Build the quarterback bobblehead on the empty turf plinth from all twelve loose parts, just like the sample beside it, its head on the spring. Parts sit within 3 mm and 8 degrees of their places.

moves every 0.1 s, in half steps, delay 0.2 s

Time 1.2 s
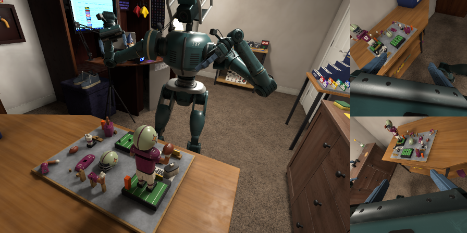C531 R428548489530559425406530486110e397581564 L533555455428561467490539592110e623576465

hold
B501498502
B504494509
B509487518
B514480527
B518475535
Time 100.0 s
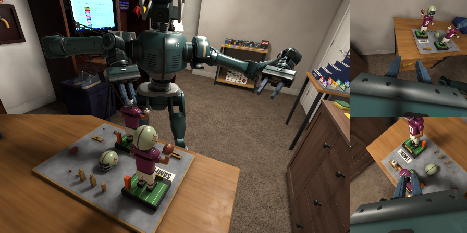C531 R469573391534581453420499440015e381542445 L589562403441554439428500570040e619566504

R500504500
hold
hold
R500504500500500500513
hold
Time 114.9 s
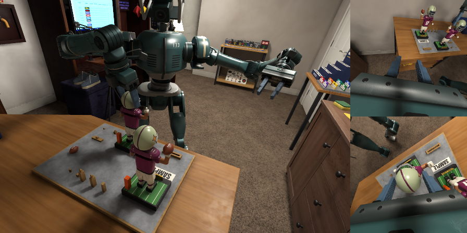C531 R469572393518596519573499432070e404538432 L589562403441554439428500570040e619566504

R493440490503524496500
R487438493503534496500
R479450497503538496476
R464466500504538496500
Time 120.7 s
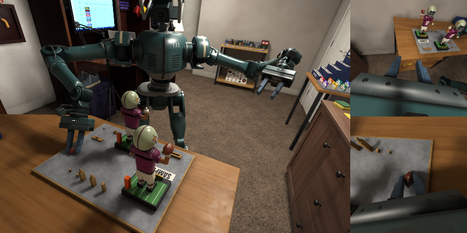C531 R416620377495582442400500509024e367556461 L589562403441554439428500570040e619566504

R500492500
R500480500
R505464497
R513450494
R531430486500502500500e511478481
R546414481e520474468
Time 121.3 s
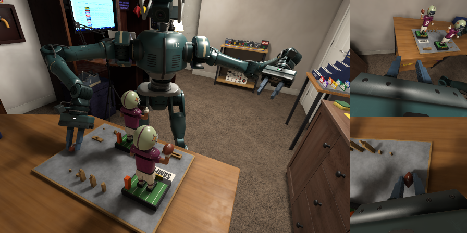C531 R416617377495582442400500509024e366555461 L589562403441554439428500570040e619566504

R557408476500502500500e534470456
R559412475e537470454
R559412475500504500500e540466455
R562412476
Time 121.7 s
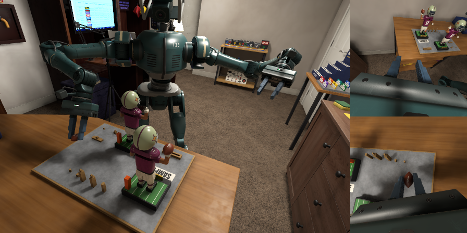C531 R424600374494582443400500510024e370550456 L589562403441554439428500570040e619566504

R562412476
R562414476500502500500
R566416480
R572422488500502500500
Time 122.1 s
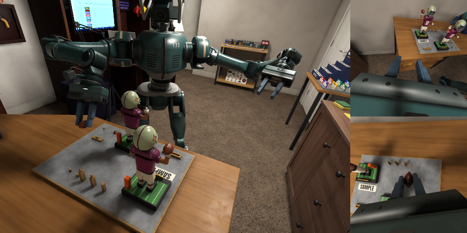C531 R437582369494582443401500511024e380543446 L589562403441554439428500570040e619566504

R582432503500502500500
R590448518500504500500
R593466534e563468475
R595482546e559474479
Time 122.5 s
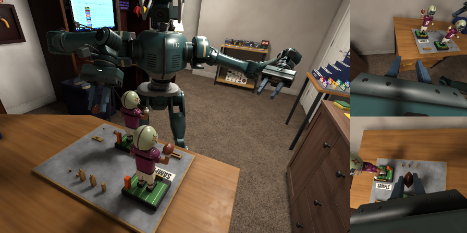C531 R452566367493582444401500513024e393536438 L589562403441554439428500570040e619566504

R592494554500502500500e558480482
R591500555e563484482
R578512548500502500500e555490485
R558522536
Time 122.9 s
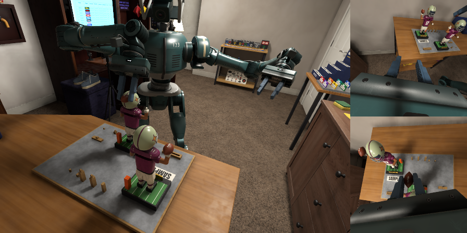C531 R471561376491582444401500515024e406530433 L589562403441554439428500570040e619566504

R531530518
R510530506
R500522500
R498514501
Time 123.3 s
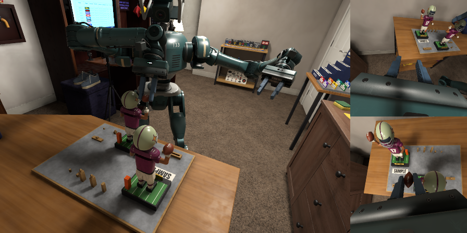C531 R484565384491582444401499516024e415529431 L589562403441554439428500570040e619566504

R500508500
hold
hold
R500500500
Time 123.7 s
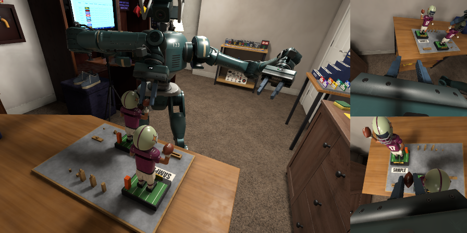C531 R484568384491582444401500516024e415531430 L589562403441554439428500570040e619566504

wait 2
R500504500500502500500
R498508501
R498510501
R498508501
R500508500
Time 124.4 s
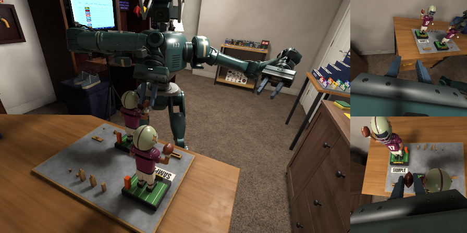C531 R484569384490582444401500516024e415532430 L589562403441554439428500570040e619566504

R500508500
R500506500
R500502500
hold
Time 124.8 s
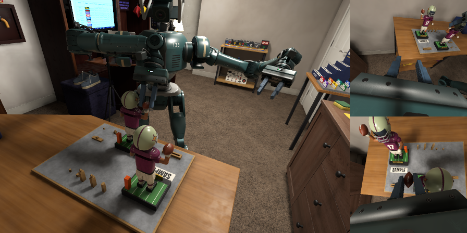C531 R483571384490582444401500516024e414532430 L589562403441554439428500570040e619566504

hold
R500502500
R500504500
R500506500
R500506500
hold
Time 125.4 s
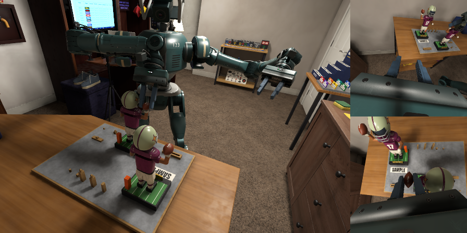C531 R483572384490582444401500516024e414533430 L589562403441554439428500570040e619566504

hold
R500500500500500500514
hold
hold
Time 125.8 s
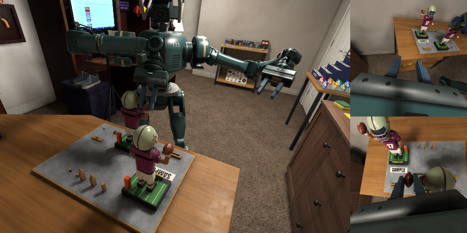C531 R483572384490582444401500516024e414533430 L589562403441554439428500570040e619566504

hold
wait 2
R500488509
R503472519500498500500
R506450526496490500500
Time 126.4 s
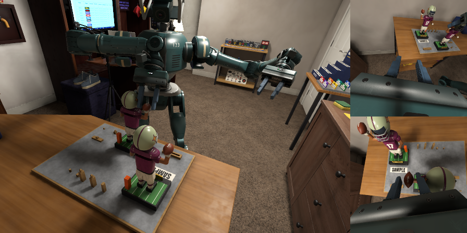C531 R483572384490582444401500516038e414533430 L589562403441554439428500570040e619566504

R506436526494480501500
R488436515492472502500
R466446499489466501500
R443466489488464499500
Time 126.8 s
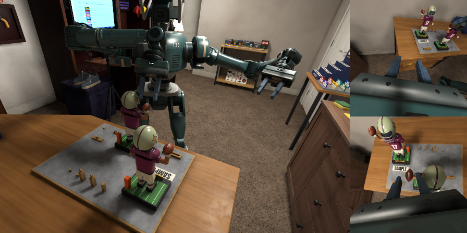C531 R484564389494581441400500509038e413529431 L589562403441554439428500570040e619566504

R429480484488464499500
R425492484490464498500
R425496484489464496500
R426500486489464496500
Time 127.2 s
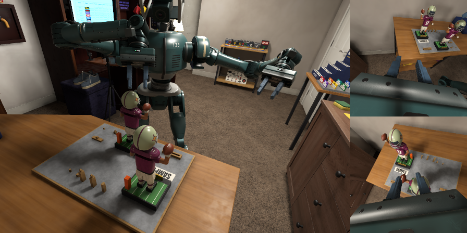C531 R474555388510575435401499484038e396530438 L589562403441554439428500570040e619566504

R426498486489464496500
R427498485491464496500
R427498485490464494500
R426498486490464494500
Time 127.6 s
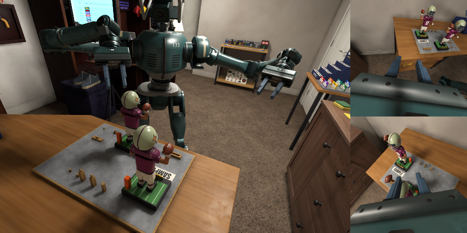C531 R459555384529570434409499460038e377538450 L589562403441554439428500570040e619566504

R425500489490462494500
R425500489490462494500
R425502489492464493500
R426508490492464493500
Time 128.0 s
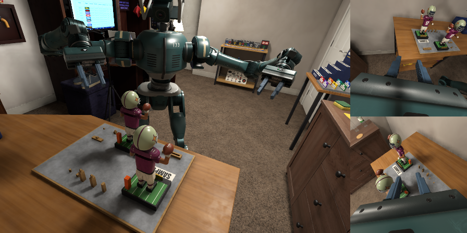C531 R443554381549564440422500437038e365545464 L589562403441554439428500570040e619566504

R430516490492464493500
R448530495494466492500
R467536497495472494500
R485528501496484497500
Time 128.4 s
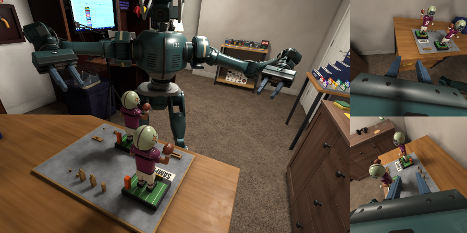C531 R428555379566557452441500419038e361549471 L589562403441554439428500570040e619566504

R496510500
hold
R502500499500500500500
hold
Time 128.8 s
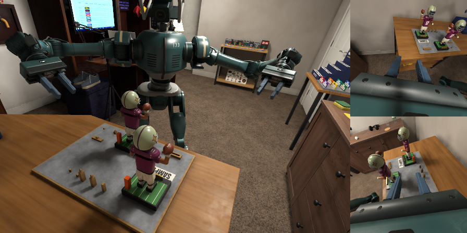C531 R423560379574553459452499412038e361550471 L589562403441554439428500570040e619566504

hold
hold
hold
hold
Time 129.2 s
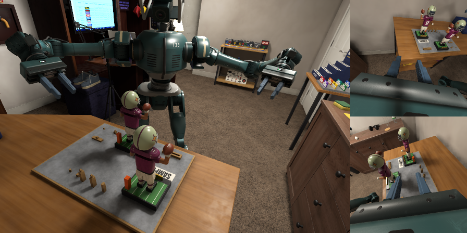C531 R424560379574553459452499412038e361550471 L589562403441554439428500570040e619566504

hold
hold
hold
hold
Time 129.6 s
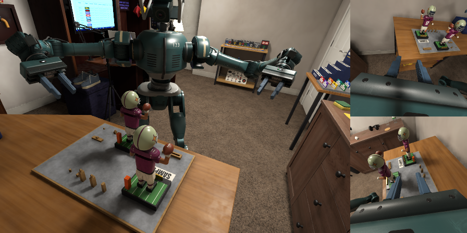C531 R424560379574553459452499412038e361550471 L589562403441554439428500570040e619566504

done
